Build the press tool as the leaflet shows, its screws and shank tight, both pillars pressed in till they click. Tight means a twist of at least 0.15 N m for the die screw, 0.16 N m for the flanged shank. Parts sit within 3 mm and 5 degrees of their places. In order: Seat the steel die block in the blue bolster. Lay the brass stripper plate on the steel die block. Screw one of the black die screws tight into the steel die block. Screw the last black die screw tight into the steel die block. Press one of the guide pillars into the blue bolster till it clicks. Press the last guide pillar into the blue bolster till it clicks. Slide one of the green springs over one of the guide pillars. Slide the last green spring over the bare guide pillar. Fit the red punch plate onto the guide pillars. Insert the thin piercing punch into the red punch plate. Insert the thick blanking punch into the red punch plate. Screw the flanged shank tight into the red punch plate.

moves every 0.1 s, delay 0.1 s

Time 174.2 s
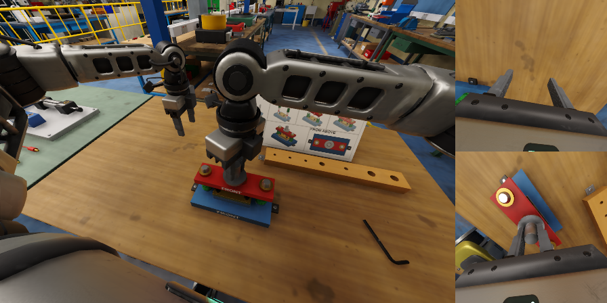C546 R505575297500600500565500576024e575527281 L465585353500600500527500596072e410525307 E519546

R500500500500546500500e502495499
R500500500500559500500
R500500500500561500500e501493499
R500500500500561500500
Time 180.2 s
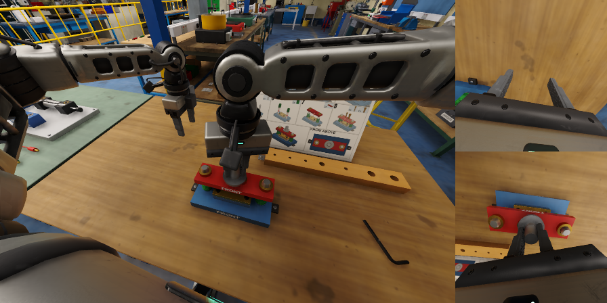C546 R505576297500600500400500503024e575515279 L465585353500600500527500596072e410525307 E519546

R500500500499561500500e498489497
R500500500499561500500
R500500500500561500500
R500500500500558500500e497487496
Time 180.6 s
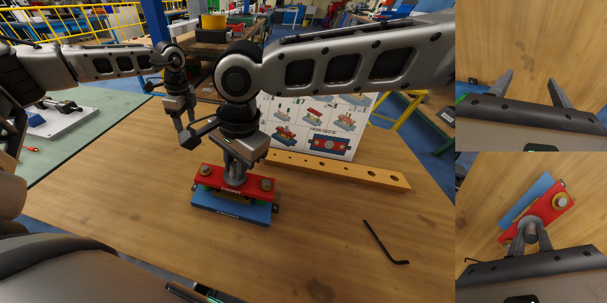C546 R505575297500600500439500579024e574510278 L465585353500600500527500596072e410525307 E519546

R500500500500538500500
R501500500500515500500
hold
hold
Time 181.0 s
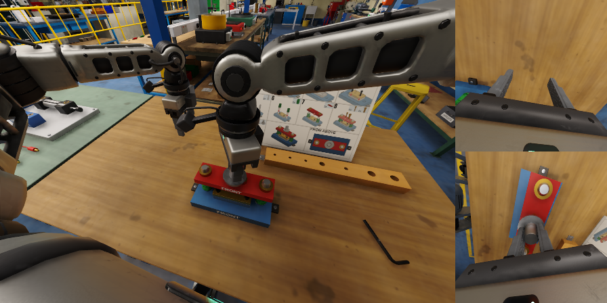C546 R505575297500600500477500597024e573506277 L465585353500600500527500596072e410525307 E519546

R501500500500502500511
hold
hold
hold
